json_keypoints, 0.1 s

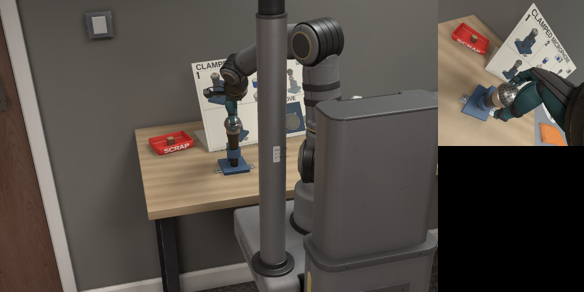R 456 117 155, -2 0 -100, 98 -21 -2, 62, tips 12 2 104, 18 76 105, 4 77 106. Base. Camera -868 413 706, 89 -17 -42, -21 -98 -5
{"arm": {"points": [458.4, 117.1, 274.9, 416.2, 125.2, 155.6, 496.1, 107.8, 154.2], "thumb": [12.5, 1.8, 104.4], "index": [18.2, 76.0, 105.5], "middle": [3.6, 76.5, 105.7]}, "base": [0.0, 0.0, 0.000]}

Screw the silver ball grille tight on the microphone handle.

{"arm": {"points": [459.2, 116.0, 277.3, 418.5, 109.2, 157.4, 498.9, 123.5, 157.1], "thumb": [12.4, 2.1, 104.4], "index": [18.2, 76.5, 105.5], "middle": [3.7, 77.3, 105.7]}, "base": [-0.2, 0.0, 0.000]}
